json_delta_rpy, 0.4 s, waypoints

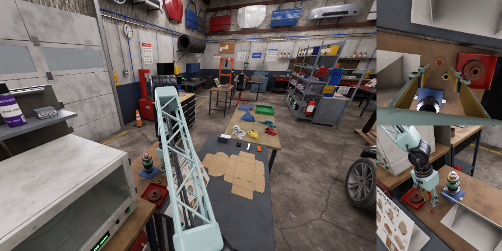R 554 -654 126, 1 0 -100, -1 100 0, 62. Camera 17 126 989, 36 -83 -43, -92 -40 0

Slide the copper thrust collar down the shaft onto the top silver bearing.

{"arm": {"position": {"x": -7.1, "y": 0.7, "z": -99.0}, "rotation": {"roll": -0.1, "pitch": 0.6, "yaw": 0.0}}}
